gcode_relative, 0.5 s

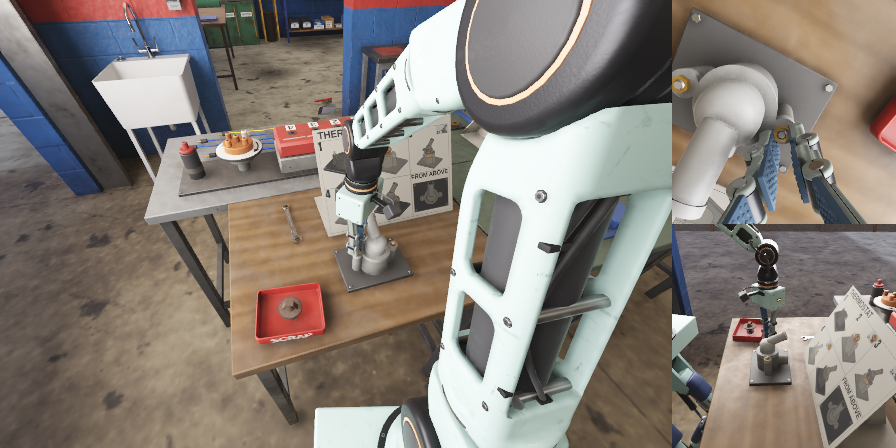R 428 78 957, 0 0 -100, -85 53 0, 12. Base. Camera 2 134 1459, 71 -1 -71, -2 -100 0

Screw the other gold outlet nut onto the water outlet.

G91 G1 X0.9 Y-0.9 Z0.0 A-0.3 B0.0 C-8.8 S27.3
